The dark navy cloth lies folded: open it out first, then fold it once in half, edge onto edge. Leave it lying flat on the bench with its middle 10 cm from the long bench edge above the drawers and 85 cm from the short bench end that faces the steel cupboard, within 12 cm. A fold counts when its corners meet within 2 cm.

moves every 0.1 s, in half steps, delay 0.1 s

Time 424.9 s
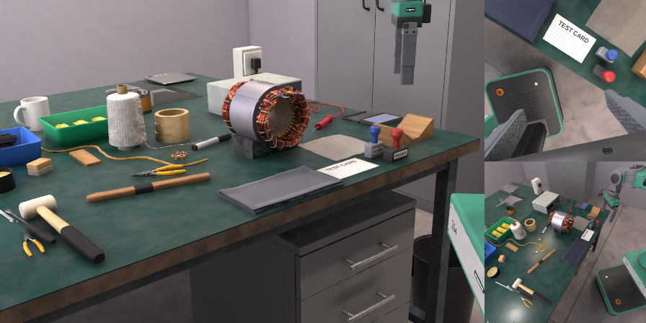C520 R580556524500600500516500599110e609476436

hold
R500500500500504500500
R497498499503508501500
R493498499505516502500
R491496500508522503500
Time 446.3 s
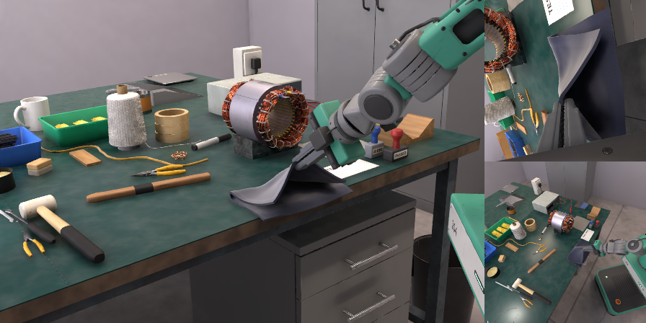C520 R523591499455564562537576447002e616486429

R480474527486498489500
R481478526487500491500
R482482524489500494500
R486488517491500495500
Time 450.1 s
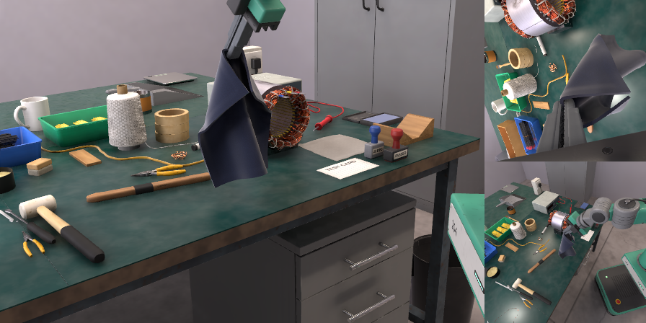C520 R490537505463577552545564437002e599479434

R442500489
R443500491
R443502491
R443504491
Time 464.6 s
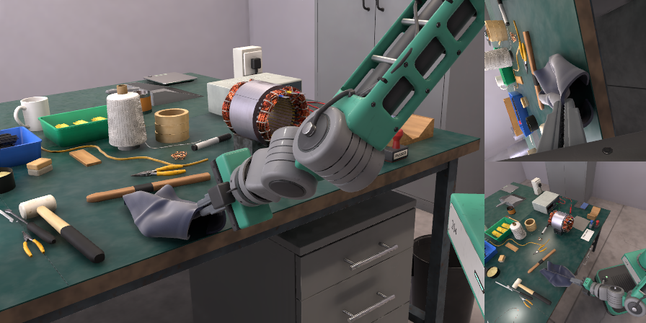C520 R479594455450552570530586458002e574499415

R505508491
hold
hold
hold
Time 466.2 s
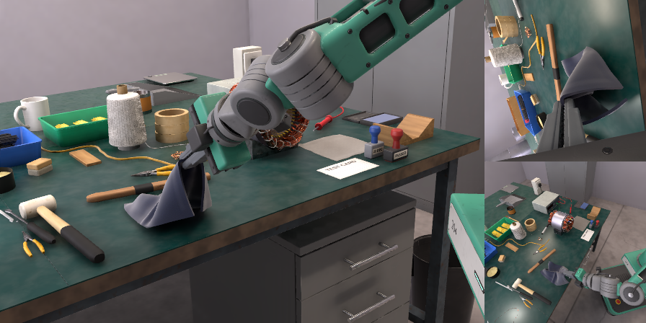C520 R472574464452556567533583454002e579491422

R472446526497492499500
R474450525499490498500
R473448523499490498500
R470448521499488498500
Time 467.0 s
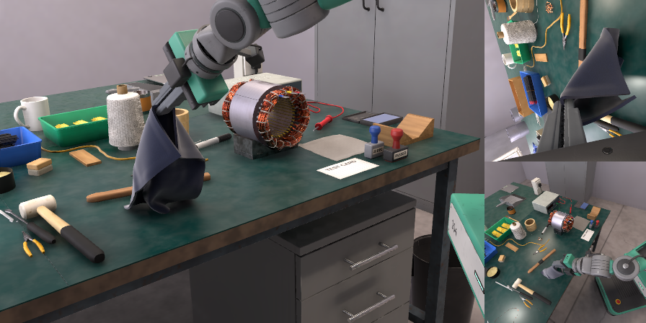C520 R461553473443559558541581458002e584486428

R474444501500472500500
R473444499500468500500
R472452497500464500500
R476462496500464500500
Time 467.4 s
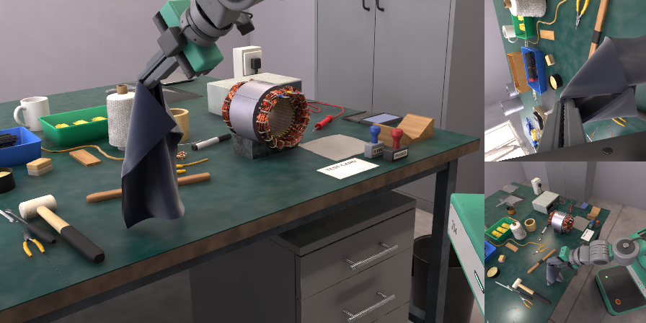C520 R455542473433558546548581467002e589483430

R480476494500464500500
R481484491500466500500
R482492491499468503500
R483494492499468503500
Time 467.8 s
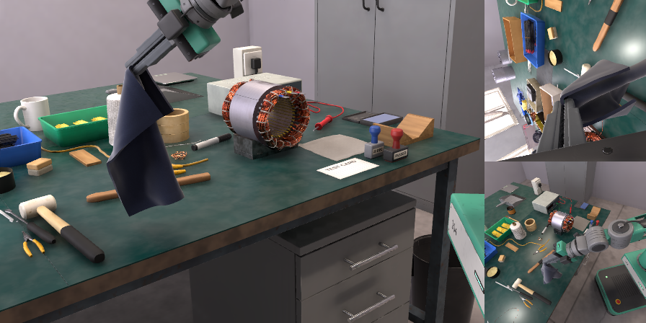C520 R451537472424558528555581480002e592482433

R483496492501468502500
R482496491501470502500
R482498489500470504500
R482496491500468504500
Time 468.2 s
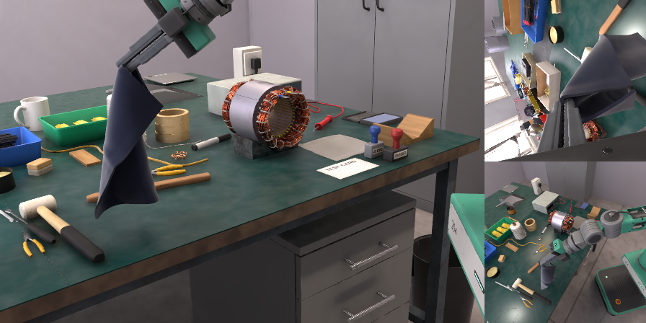C520 R447536470418557510556582493002e591482437

R483498492500468504500
R483498492500468504500
R484498490498468505500
R484498490498468505500
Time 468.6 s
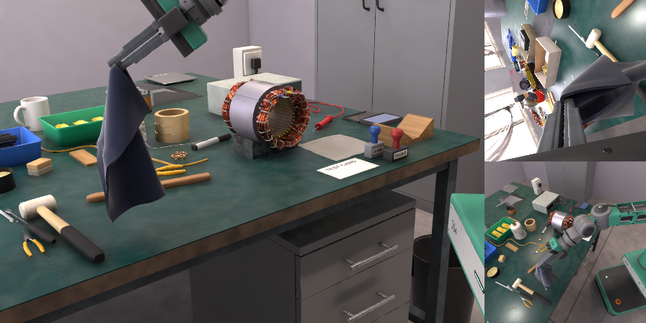C520 R444535468417555494555584504002e587484441

R484498490499470503500
R486500489499470503500
R487502491499468503500
R487502491498468505500
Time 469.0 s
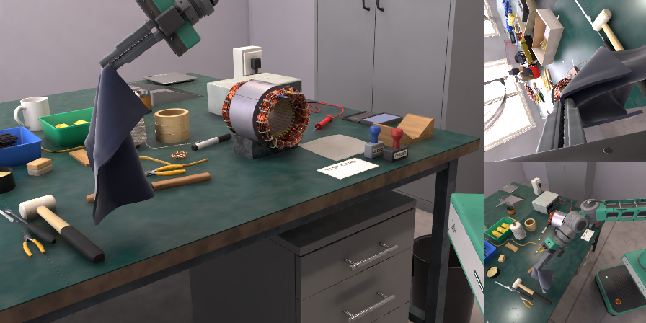C520 R441535466419553476551585515002e579488448

R487504491497468503500
R488504492497470503500
R489506494499472503500
R490506493499476503500
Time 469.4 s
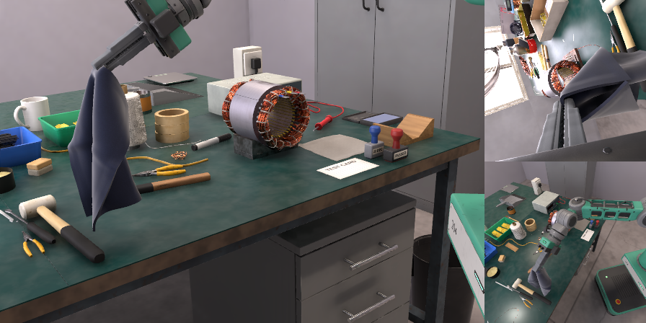C520 R438536464425551458545586524002e569496458

R495504494499482503500
R496502495499488503500
R497498499
hold
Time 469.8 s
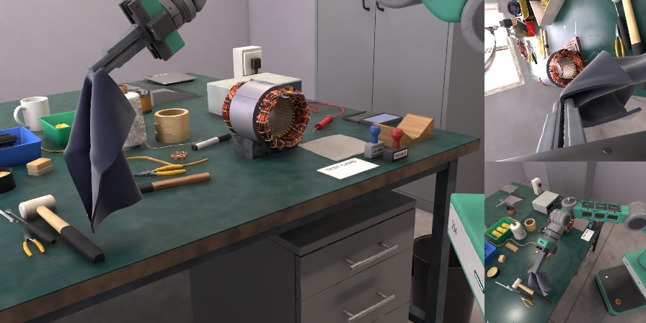C520 R437536463429550450541587529002e562504465

hold
hold
R500500500
hold
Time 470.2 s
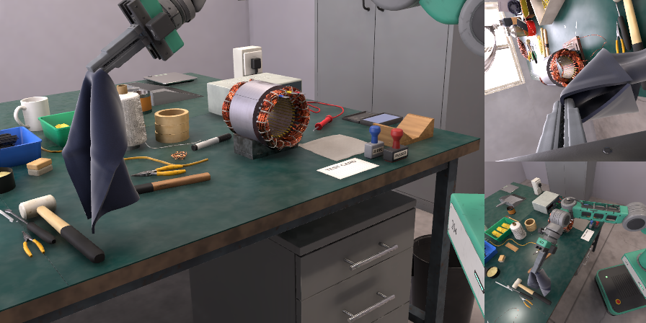C520 R437536463429550450541587529002e561505465

hold
hold
hold
hold
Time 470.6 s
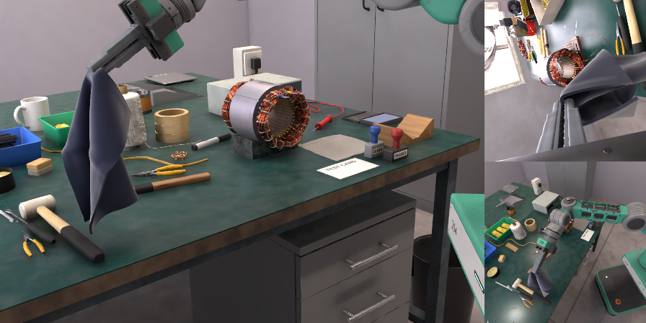C520 R437536463429550450541587529002e561504465

hold
hold
hold
hold
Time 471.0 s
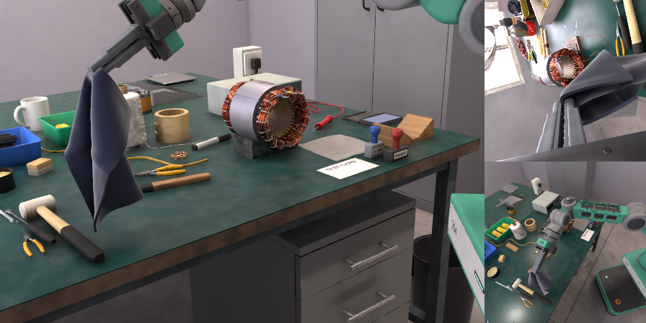C520 R437536463429550450541587529002e561504465

hold
hold
hold
hold
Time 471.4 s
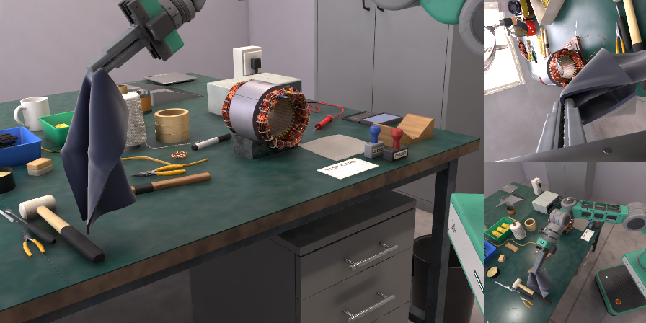C520 R437536463429550450541587529002e562504465

hold
hold
hold
hold
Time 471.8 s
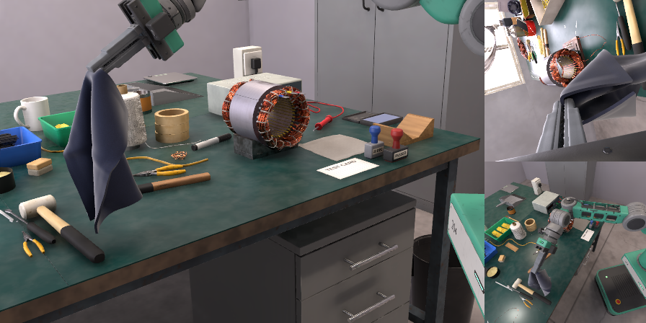C520 R437536463429550450541587529002e562504465

hold
hold
hold
hold
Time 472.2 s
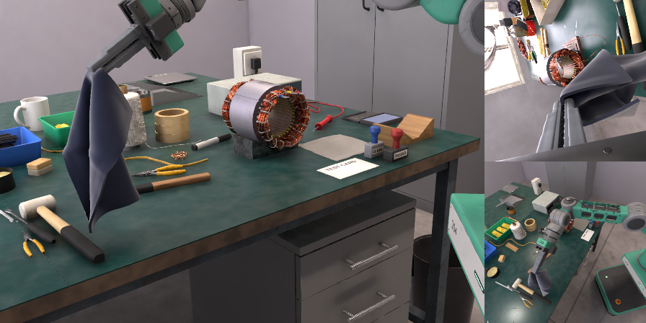C520 R437536463429550450541587529002e562504465

hold
hold
hold
hold
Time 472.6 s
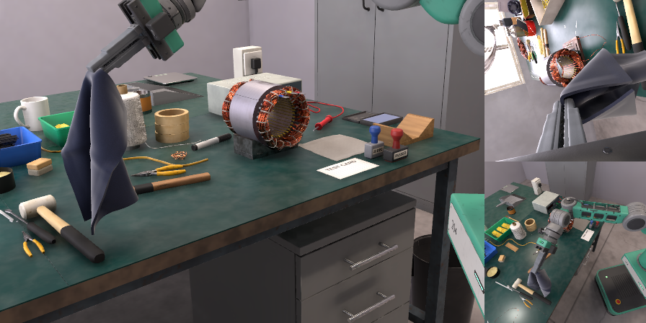C520 R437536463429550450541587529002e562504465

hold
hold
hold
hold
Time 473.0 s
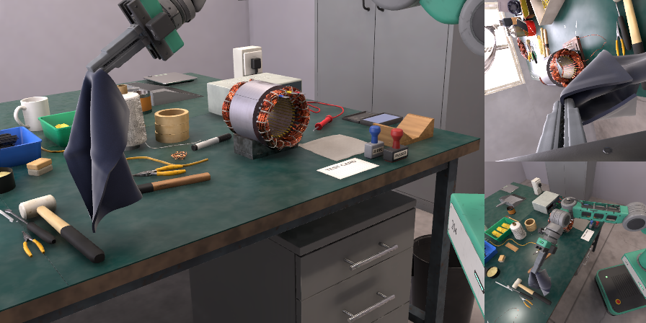C520 R437536463429550450541587529002e561504465

hold
hold
hold
hold
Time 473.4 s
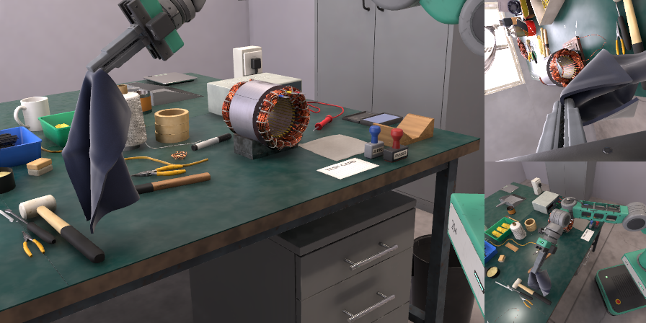C520 R437536463429550450541587529002e562504465

hold
hold
hold
hold
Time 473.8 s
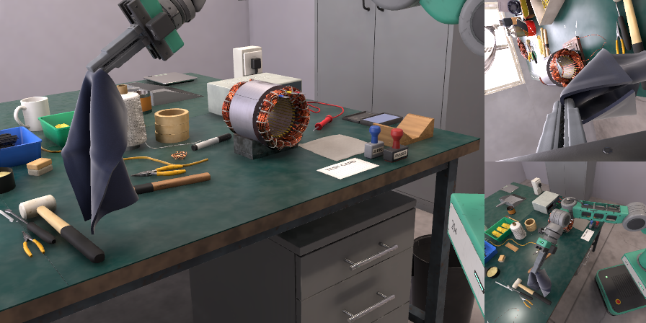C520 R437536463429550450541587529002e562504465

hold
hold
hold
hold
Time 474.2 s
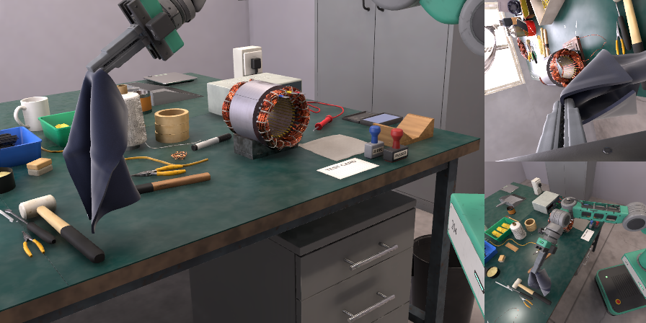C520 R437536463429550450541587529002e562504465

hold
hold
hold
hold
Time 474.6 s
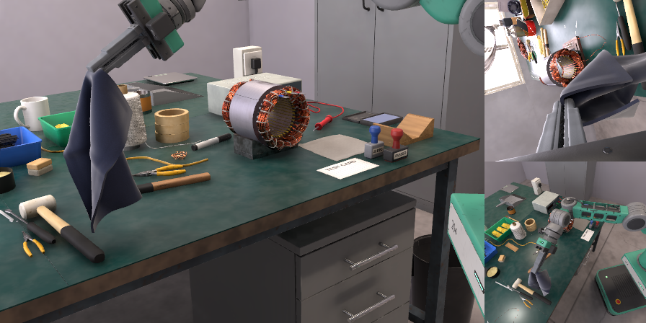C520 R437536463429550450541587529002e562504465

hold
hold
hold
hold
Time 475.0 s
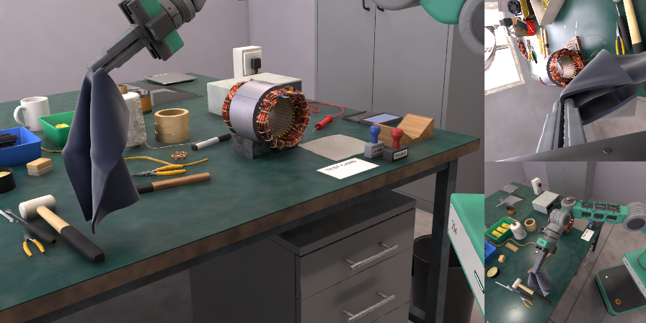C520 R437536463429550450541587529002e562504465

hold
hold
hold
hold
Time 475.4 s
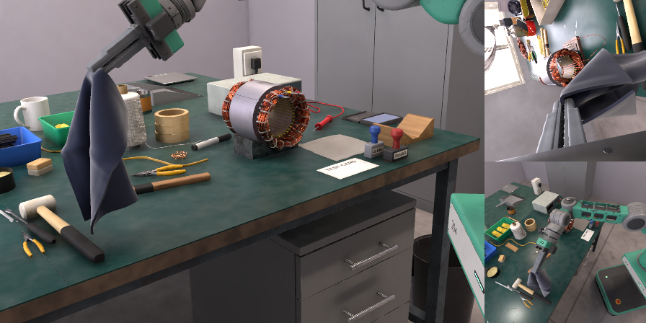C520 R437536463429550450541587529002e562504465

hold
hold
hold
hold
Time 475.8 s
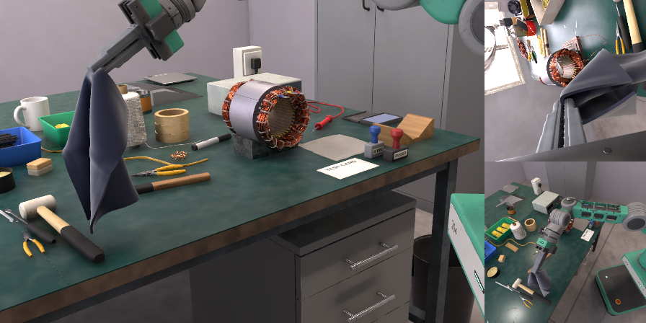C520 R437536463429550450541587529002e562504465

hold
hold
hold
hold
